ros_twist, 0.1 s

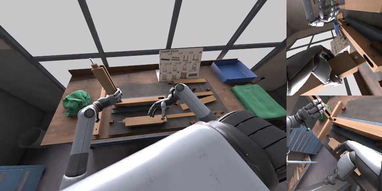R 306 -203 169, -64 71 -28, 71 42 -57, 85, tips 17 -4 123, 28 97 125, 6 97 125, -17 97 121. L 550 -3 204, 86 -34 -38, 30 94 -16, 54, tips 16 -7 124, 26 -76 125, 6 -80 125, -16 -80 121. Base. Head -24 55. Camera 117 -29 742, 52 -23 -82, -41 -91 0

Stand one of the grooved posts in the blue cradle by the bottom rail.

right_twist: {linear: {x: 0.000, y: 0.000, z: 0.000}, angular: {x: 0.00, y: 0.00, z: 0.00}}
right_gripper: {position: 0.085}
right_thumb: {thumb_x: 0.000, thumb_y: 0.000, thumb_z: 0.000}
right_index: {index_x: 0.000, index_y: 0.000, index_z: 0.000}
right_middle: {middle_x: 0.000, middle_y: 0.000, middle_z: 0.000}
right_ring: {ring_x: 0.000, ring_y: 0.000, ring_z: 0.000}
left_twist: {linear: {x: 0.014, y: -0.004, z: -0.028}, angular: {x: 0.00, y: -0.18, z: 0.09}}
left_gripper: {position: 0.039}
left_thumb: {thumb_x: 0.000, thumb_y: 0.000, thumb_z: 0.000}
left_index: {index_x: 0.000, index_y: 0.000, index_z: 0.000}
left_middle: {middle_x: 0.000, middle_y: 0.000, middle_z: 0.000}
left_ring: {ring_x: 0.000, ring_y: 0.000, ring_z: 0.000}
cmd_vel: {linear: {x: 0.000, y: 0.000}, angular: {z: 0.00}}
head: {pan: 0.00, tilt: 0.00}
